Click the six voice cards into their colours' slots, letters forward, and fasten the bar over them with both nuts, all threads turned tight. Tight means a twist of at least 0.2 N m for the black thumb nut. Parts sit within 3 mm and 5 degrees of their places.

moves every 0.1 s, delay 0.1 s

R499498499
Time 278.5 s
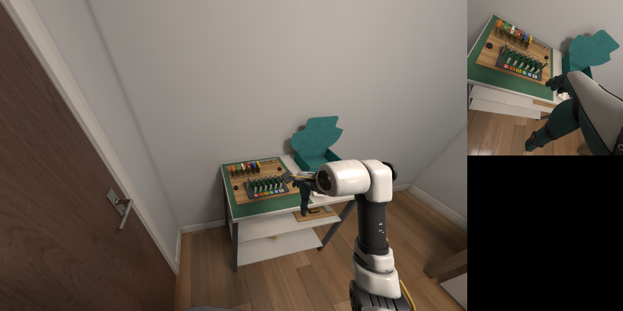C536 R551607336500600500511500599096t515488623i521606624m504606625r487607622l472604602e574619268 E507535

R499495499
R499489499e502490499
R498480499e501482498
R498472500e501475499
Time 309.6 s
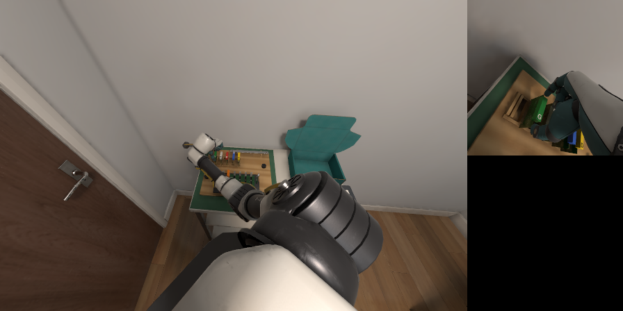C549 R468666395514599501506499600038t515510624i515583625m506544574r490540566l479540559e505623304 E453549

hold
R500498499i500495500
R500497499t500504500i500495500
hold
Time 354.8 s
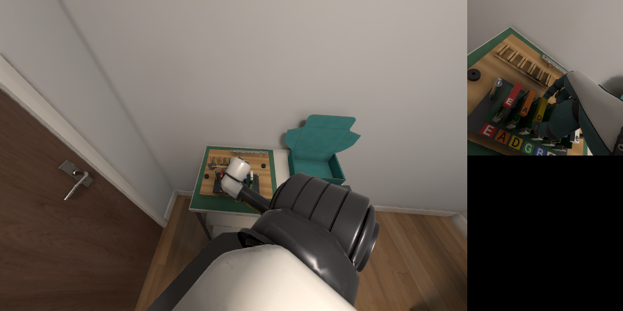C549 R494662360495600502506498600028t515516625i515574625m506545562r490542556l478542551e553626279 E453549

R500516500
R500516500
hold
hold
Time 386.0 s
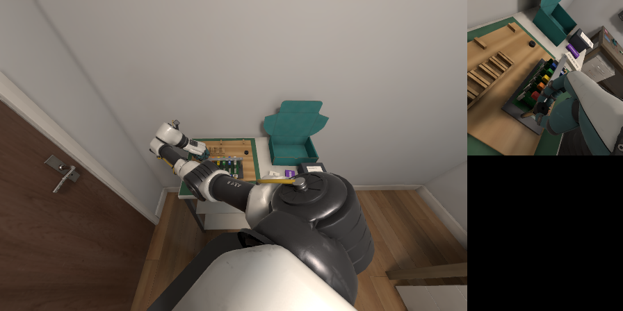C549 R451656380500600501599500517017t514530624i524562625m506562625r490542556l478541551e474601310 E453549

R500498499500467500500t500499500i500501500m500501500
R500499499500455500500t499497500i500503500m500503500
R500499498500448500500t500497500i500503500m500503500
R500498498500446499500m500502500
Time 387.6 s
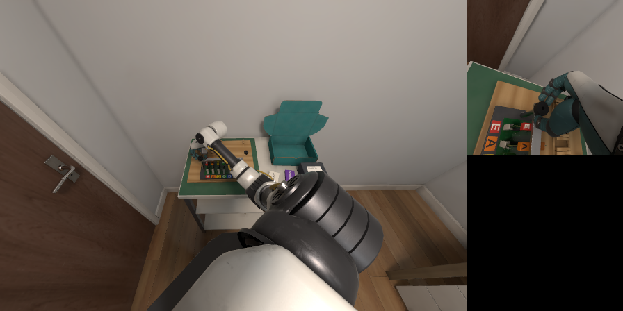C549 R450656380501600501402501518026t515526624i524567625m506567625r490540565l478540558e519619313 E453549

R500498499499449500500
R499497499499453500500
R499497498499464500500l500499501
R500497497499481500500
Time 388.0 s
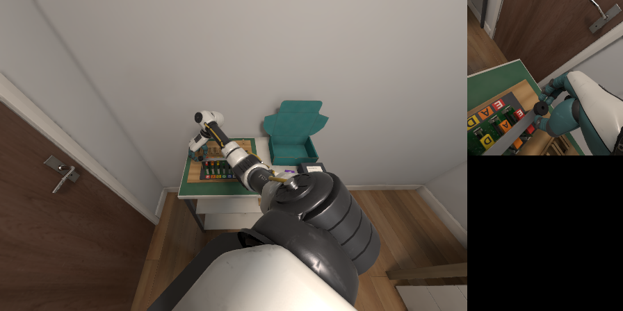C549 R450656380500600501415500448026t515526624i524567625m506567625r490540566l479540559e506607325 E453549

hold
hold
hold
R500498499501501500500t500504500i500495500m500495500
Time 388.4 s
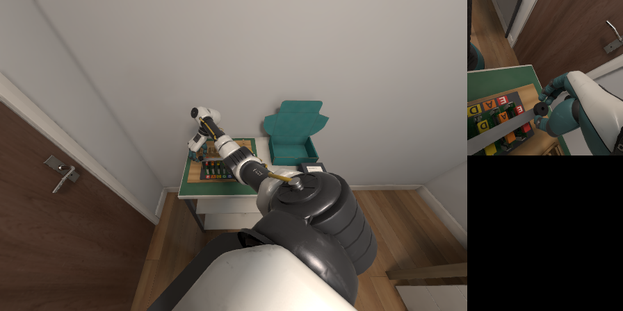C549 R451656380500600500425500434027t515526624i524567625m506567625r490540566l478539560e501602327 E453549

R500498499501503500500
R500498498500507500500t500504500i500495500m500495500
R501498498500514500500t500501500i500499500m501500500
R501498499500528500500t501510497i499496498m500496498r500500499l501501498
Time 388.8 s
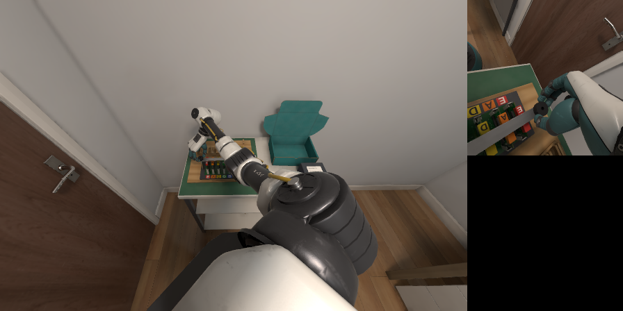C549 R451656380500600500420500440021t515527625i524563626m506563626r490540566l478539560e504605326 E453549

R501499499500541500500t502520494i499492497m500491496r500500497l501500497
R500498498500549500500t503525491i498488496m499487494l501500497
R500498498500552500500t503523492r500500497l501500497
R499498498501553501500i498487496m499486494r500500497
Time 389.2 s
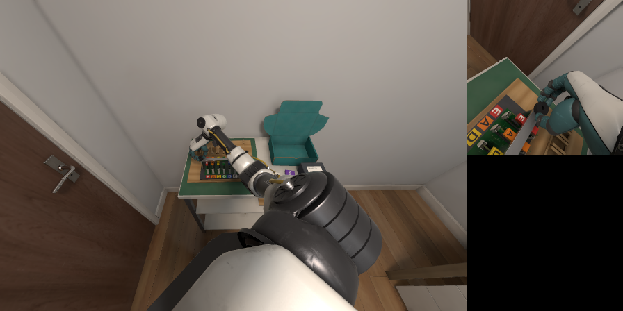C549 R451656380501600500400501496017t515531624i524563625m506564625r490540563l479539557e518617316 E453549

R499498498501554500500r500500497l500500498
R500498499500554500500t503523492i498488496m500487495r500500497l500500498
R500498499500555500500
R500498499501555500500r500501497l500501498
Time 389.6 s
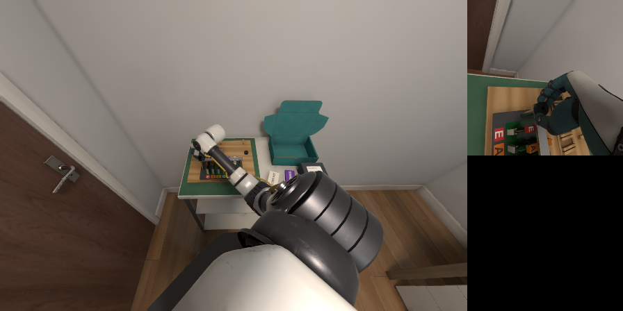C549 R451656380500600500426500567017t515531624i524562625m506563625r490540560l479539554e515626301 E453549

R500498499500555499500
R500498499500555499500
R500498499500555499500r500501498l500501499
R500498499500555499500t503521493i498490497m499489495
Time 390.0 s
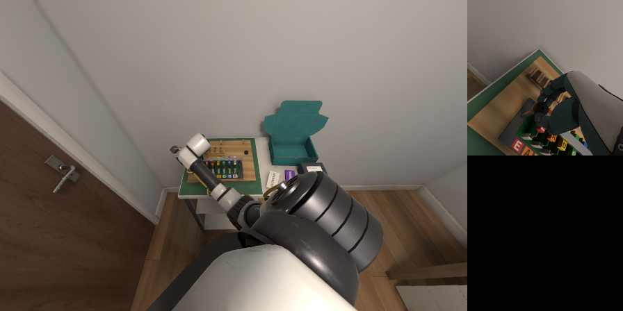C549 R451656380499600500497500600017t515531624i524562625m506563625r490541558l479540552e498625294 E453549

R500498499500555499500r499501499l500501499
R500498499501555500500r499501499l500501499
R500498499501554500500i497489496r500502499
R500498499500551500500i497490497
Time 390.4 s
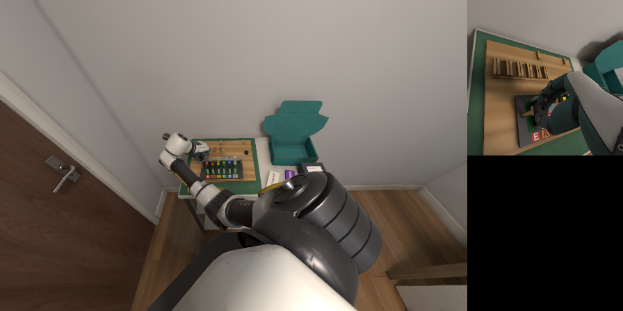C549 R451656380500600500562500579017t515530624i524562625m506563625r490542556l478542551e486618298 E453549

R501498499500546500500t503523492i498489496m500488495
R501497499500539500500i498488496
R501497499500523500500t503524491
R501497499500508500500
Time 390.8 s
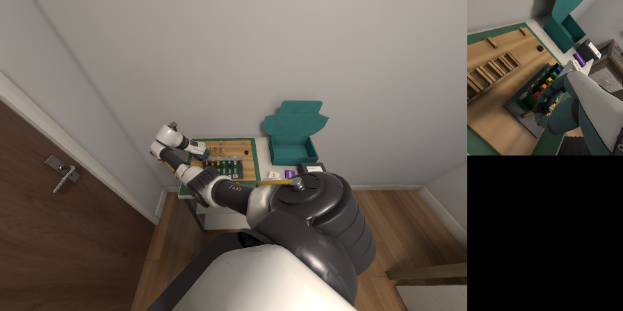C549 R451656380500600500598500519017t515530624i524562625m506563625r490543555l478542551e473601311 E453549

R501497498t504524491
Rt504520493i498490496m500489495
R501498498500498500500t502515496i499493498m500492497
R500498499500491500500t500505499i500498499m500498499
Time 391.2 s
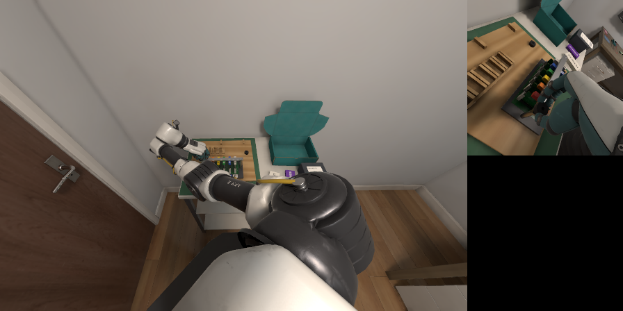C549 R451656380500600500599500516017t516530624i523562625m506563625r490543555l478542551e473601310 E453549

R500498499500481500500t499499500i500501500m500502500
R500498498500466500500t499497500i500503500m500504500
R500499498500454500500i500503500
R501499498500449500500
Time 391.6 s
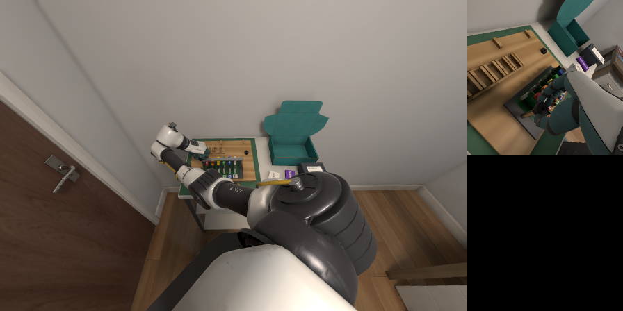C549 R451656380500600500586500550023t515527624i524564625m506566625r490543555l478542551e481613302 E453549

R501498498501447500500
R500498499501446500500i500501500r500498502l500499502
R500499499501446500500r500499504l500499503
R500499499500446500500i500501500r500499503
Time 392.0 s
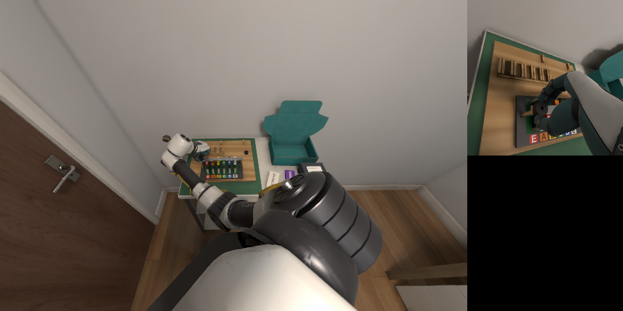C549 R451656380500600500536500593025t515526624i524566625m506567625r490543556l478542551e491622295 E453549

R500499498500446500500i500501500r500499506l501498503
R499498499500445500500l501498503
R499498499500445500500r500499505l500500502
R500498499500446501500r500499503l500500502
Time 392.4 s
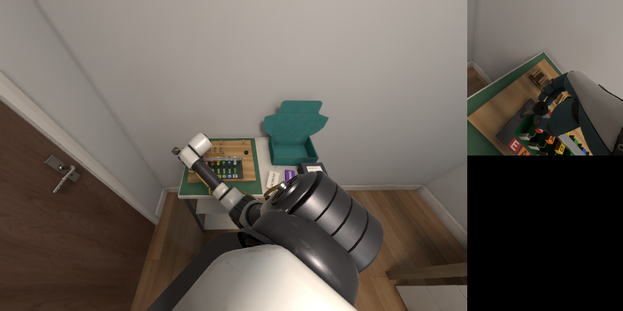C549 R451656381501600501450500587026t515526624i524567625m506567625r490541563l479539556e512626299 E453549

R500499498499446501500
R500498499499446500500l500500502
R499498499499446500500
R499498499499445500500l500500502
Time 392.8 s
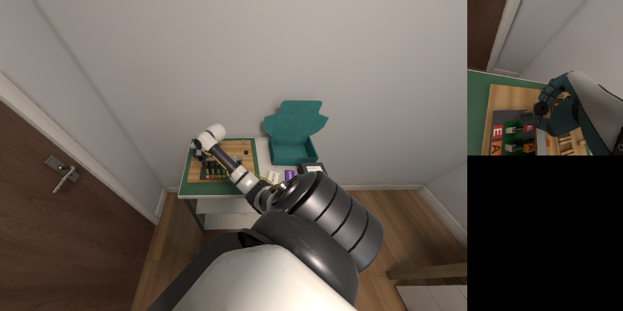C549 R451656380501600501407500536026t515526624i524567625m506567625r490540565l478539558e519621310 E453549

R500498499499446500500m500501500
R500497499499450500500l501500501
R500497499499454500500
R500497498499466500500
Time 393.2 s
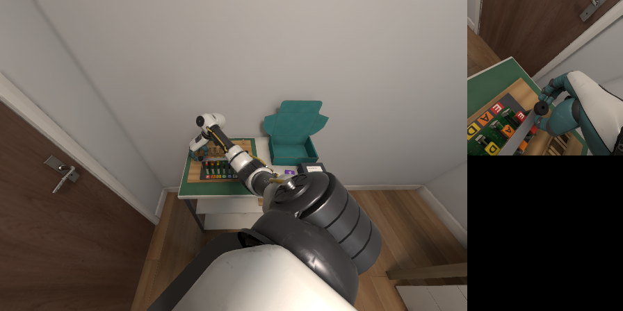C549 R451656380500600501411501454026t515526624i524567625m506568625r490540565l479539559e505606325 E453549

R500497498499483500500
R501498498500495500500
hold
hold
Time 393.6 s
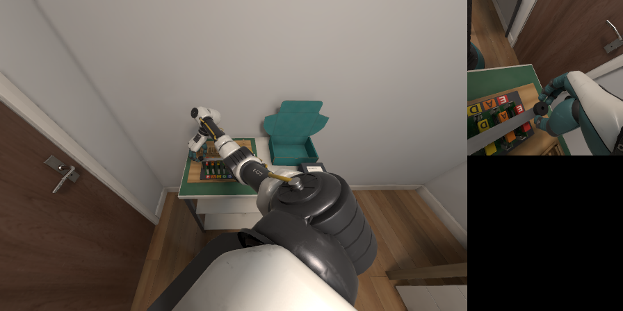C549 R451656380500600500425500434027t515526624i524567625m506568625r490540566l479539560e501602327 E453549

R500498498500502500500t500505500i500496500m500495500
R499498498500503500500
R500498498500507500500t500505500i500495500m500495500
R500498498500514500500t500499500i499500500m500495500
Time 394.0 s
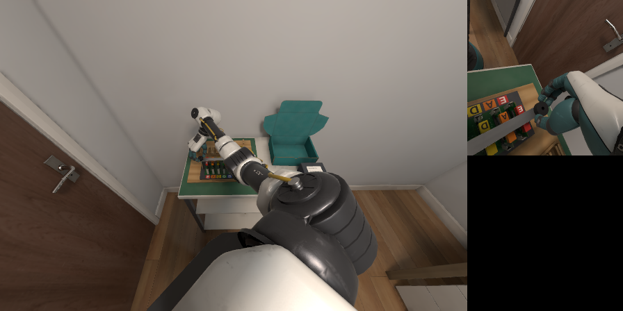C549 R451656380500600500423500437021t515528625i524564625m506564625r490540566l479539560e502604327 E453549

R500499498500528500500t501503500i500499500m500499500
R501499498500541500500t502513497i499495499m500496498r500500499l500500499
R501499498500549500500t503523493i499490497m500492496r500500497l500500497
R500499498500551500500t504527490i498487496m500488494
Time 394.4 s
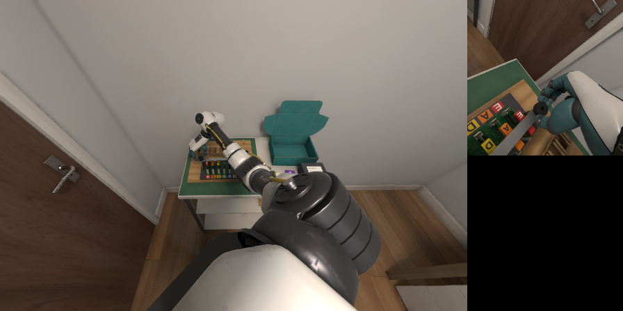C549 R451656380501600500403501477019t514530625i524564626m506563626r490540565l479540559e516614319 E453549

R499498497500553501500i498487495r500500497l501500497
R499498497501554501500t505525490i498485495m499486494r500500497
R499498498501555500500i498486495l500501498
R499498498500556500500r500500497l500500498
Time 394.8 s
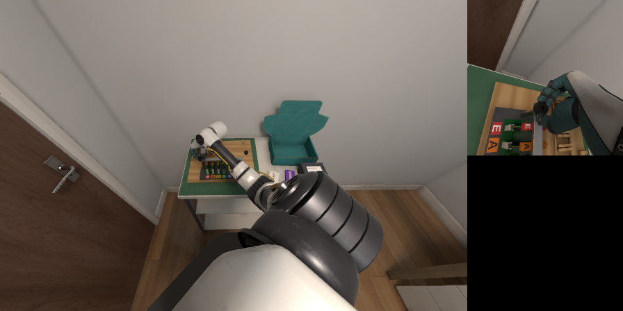C549 R451656380500600500414500552017t513531624i525563625m506563625r491540561l479540555e518624304 E453549

R499498498501555500500
R499498499501555499500t506525490r499501497l500501498
R499498499500555499500
R499498499500555499500
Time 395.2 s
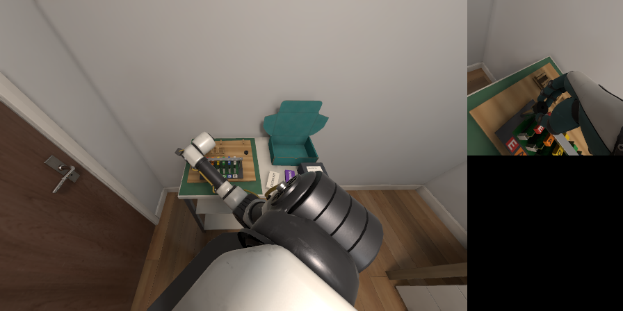C549 R451656380499600500477500597017t514531624i525563625m506562625r490540558l479541553e502626294 E453549

R499498499500555499500t505526491r500501499l500501498
R499498499501555499500
R499497499500555499500
R499497499500555499500t505527490m500489495r500502499
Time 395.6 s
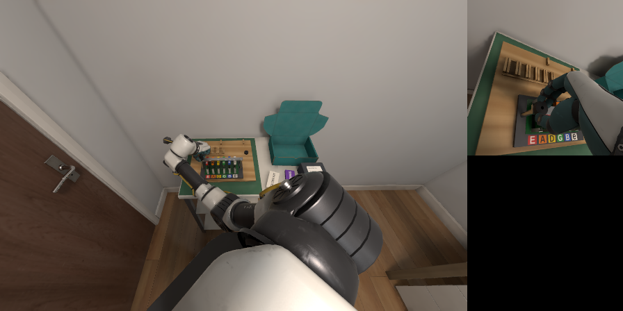C549 R451656380499600500553500585017t515530624i525563625m506561625r490541557l478542551e486619298 E453549

R499497500500552499500
R499497500500546499500
R500497500500539499500
R500497500500524499500
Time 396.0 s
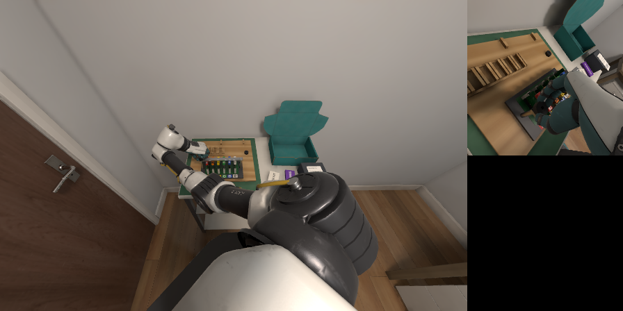C549 R451656380499600500596500529017t514531624i525563625m507562625r490543556l478542551e474603310 E453549

hold
hold
R500498499
hold
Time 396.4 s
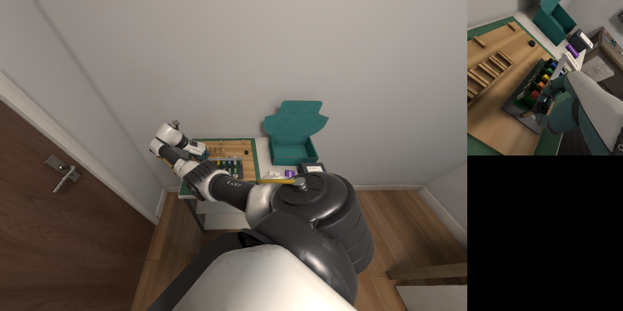C549 R451656380500600500599500516017t514531624i525563625m507562625r490543556l478542551e473600311 E453549

R500498499
hold
Rt507527490
R501498499500496500500t504515496i498492498m499493497
R501497500500488500500t500501500i500499500m500499500
R501498500500477500500t499498500i500502500m500502500
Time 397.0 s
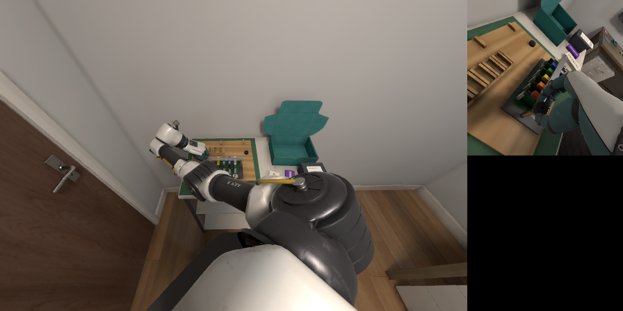C549 R451656380500600500598500517017t515530625i524563625m507562625r490543556l478542551e473601311 E453549

R500498500500462500500t499497500i500504500m501504500
R500498499500452500500t500497500i500504500m500504500
R500498498500447499500i500502500m500503500
R500498498501446499500r500499501l500500501
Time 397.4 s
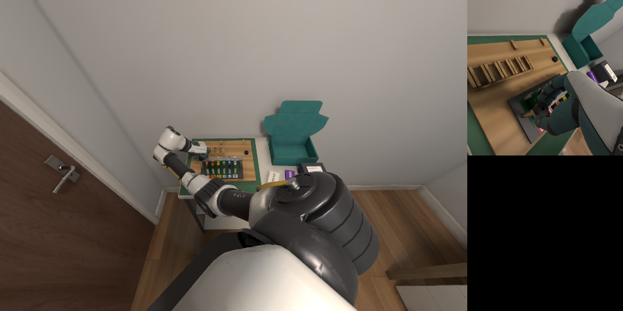C549 R451656380499600500578501562025t514526625i524566625m507566625r490543556l478542551e482614301 E453549

R500498498501446500500r500499502l500499501
R501498498501446500500t501501500r500498506l501498505
R500498499500446500500r500499504l500499503
R500498499500446500500i499500500l501499505
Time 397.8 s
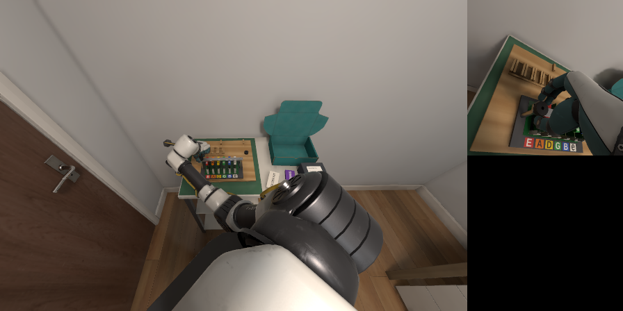C549 R451656380500600500511500599027t514525625i524567625m507567625r490541559l478541553e497625294 E453549

R500498499500446500500r500500502l500499504
R500499499500446500500
R499499499499445501500r500500502l500500502
R499498499499446501500r500500502
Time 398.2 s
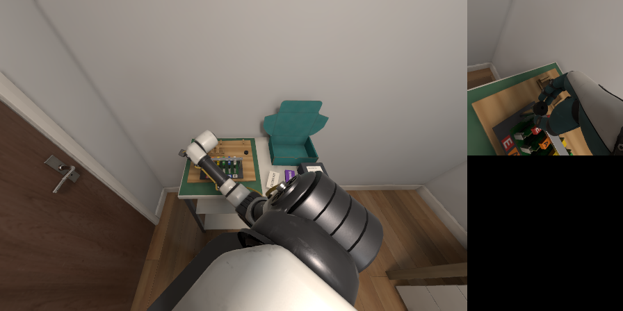C549 R451656380501600501437500578026t515526625i524567625m507567625r490541562l478539558e513626300 E453549

R500497499499446500500r500500502l501500501
R500498499499446500500r500500502
R500498499499446500500
R500498499499447500500r500499501
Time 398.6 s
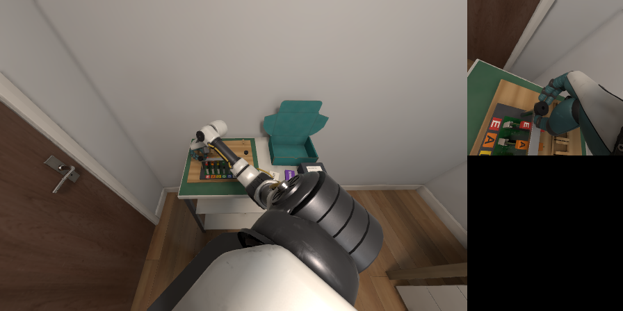C549 R451656380501600501400501501026t515526625i523567625m507567625r490541565l479539559e516615318 E453549

R499497499499451500500
R499497499499456501500
R500497498499471501500
R500497497500487500500
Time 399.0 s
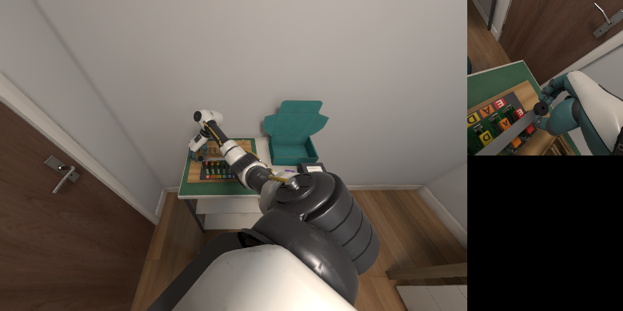C549 R451656380499600500421500439026t515526625i523567625m507567625r490540566l479539559e502603327 E453549

hold
hold
R501498499500502500500t500505500i500497500m500496500
R500498499500504500500t500507500i500495500m500495500
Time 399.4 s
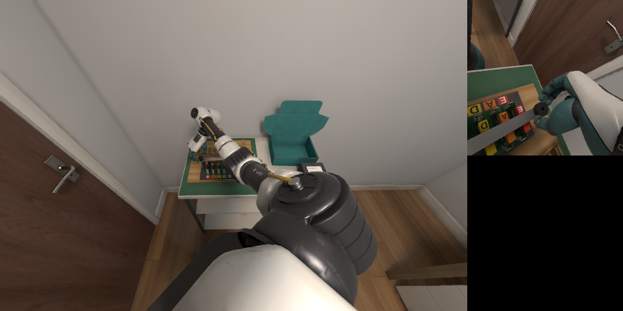C549 R451656380500600500425500434026t515526625i523567625m507567625r490540566l479539559e501602327 E453549

R500498499500507500500i500495500m500495500
R500499498500513500500t500501499i500495500m499500500
R501499499500528500500t501509497i500498499m499496498
R501499499500542500500t502519494i499494497m499492496r500501498l500500498
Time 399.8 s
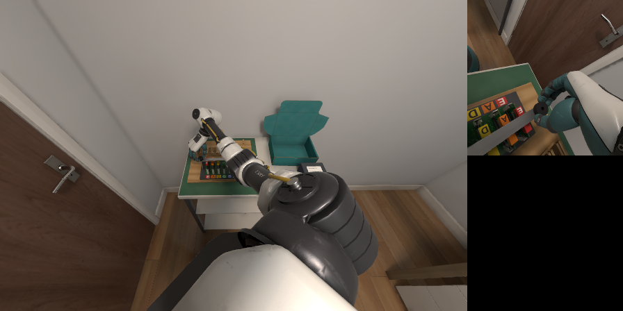C549 R451656380500600500418500443020t515529625i524563626m507565626r490540566l479539559e504605326 E453549

R501499498500549500500t503527491i498489496m500488495r500500497
R500498498501552500500t504527490i498487496m500487495l501500497
R499498498501553500500r500500497
R499498498500553500500m499486494r500500497l501500498
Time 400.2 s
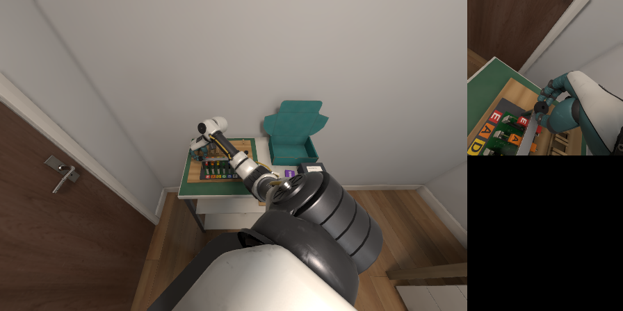C549 R451656380501600500400501506017t514532624i525563625m506564625r490540563l479539557e519617316 E453549

R499498499500554500500r500500497l500500498
R499498499500555500500r500500497l500500498
R499498499501555500500
R499498500501555499500i497487495r499501497l500501498
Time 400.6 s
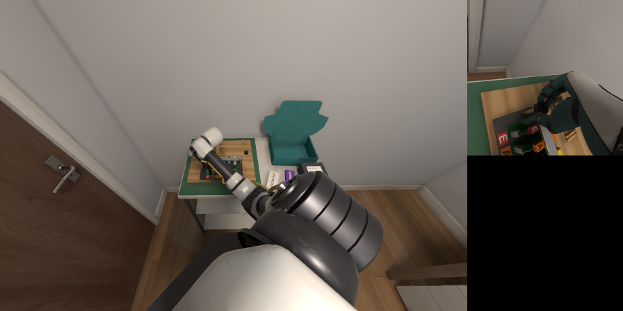C549 R451656380499600499441500581016t515532624i525563625m506563625r491540559l479539554e511627298 E453549

R499498500500555499500
R500498500500555499500
R500498500500554499500m500488495r500501499l500501499
R500498500500555499500
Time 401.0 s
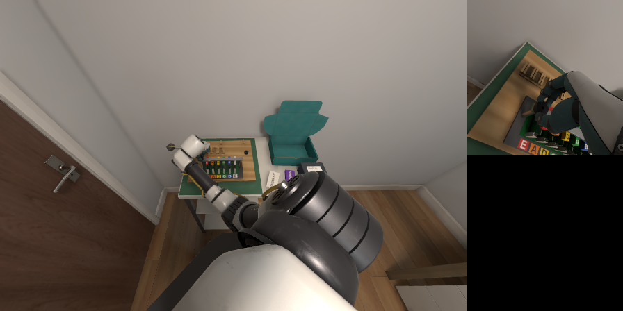C549 R451656380499600500517500599016t515531625i525563625m506563625r490541557l479540552e494624294 E453549

R500498500500555499500
R500498500500555499500r500502499l500501499
R501498500500552499500
R501497499499547500500
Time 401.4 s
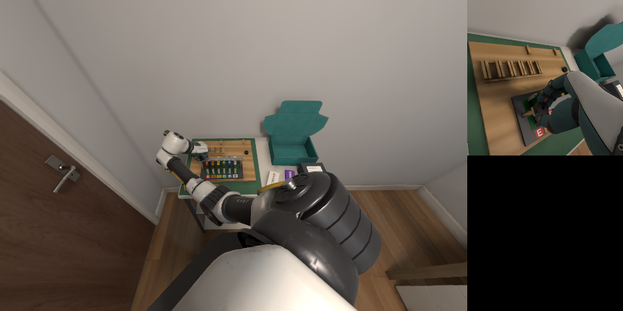C549 R451656381500600501582500558016t514531624i525562625m506563625r490542556l478542551e479611304 E453549

R501497499499539500500
R502497499499524500500
hold
hold
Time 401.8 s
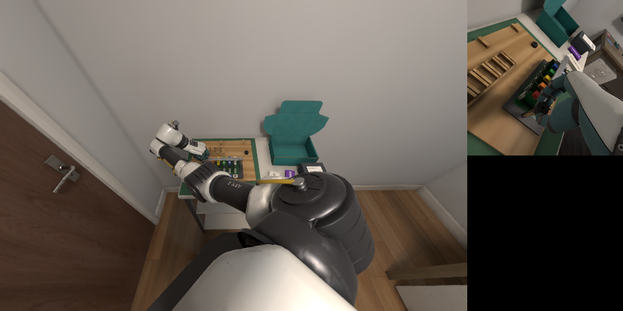C549 R451656380499600500599500516016t513531624i525562625m506563625r490543556l478542551e473600311 E453549

R501497498500499499500t506525491i497488496
R501497499500492499500t503513497i498494499m500494498
R501498499499482500500t499500500i501500500m500501500
R501498499499468500500t499498500i501502500m500503500
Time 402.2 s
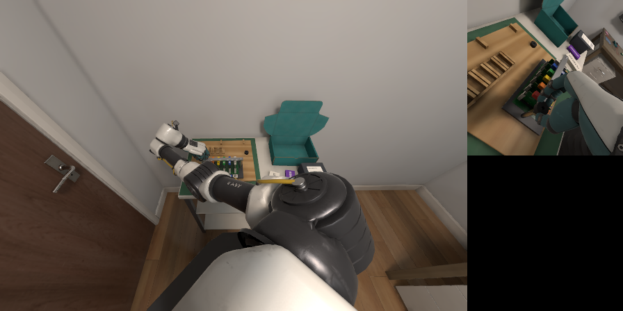C549 R451656380500600501597500523018t514530625i524563625m506563625r490543556l478542551e475604308 E453549

R501498498500457500500t499497500i500504500m500505500
R501499498500450500500i500504500
R501499498500447499500t500498499i500501500m500501500
R501499498500446499500
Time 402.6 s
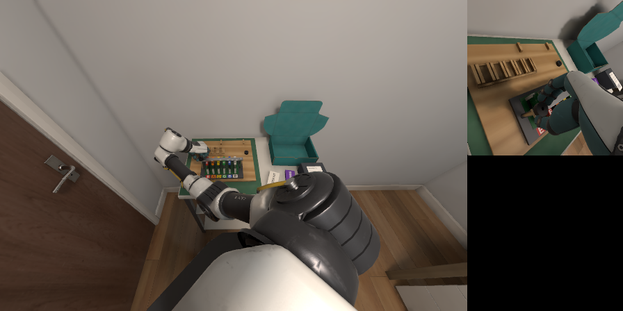C549 R451656380499600500565500576026t513526625i525566625m506568626r490543556l478542551e487619297 E453549

R500498498500446500500r500499501l500499501
R500498499500446500500t501500500i499501500r500499502l500500503
R500498499500446500500r500498506l500499504
R500499498500446501500r500499504l501498506
